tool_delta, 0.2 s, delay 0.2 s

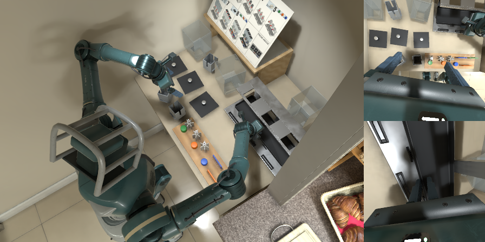R 221 1351 551, 41 88 25, 75 -48 45, 15. L -143 1066 677, 39 91 15, 35 0 -94, 110. Base. Camera 1392, -10 90 42, 99 11 0

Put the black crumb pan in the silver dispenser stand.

R499502488499500500499 L506501491499501501500 B500500500
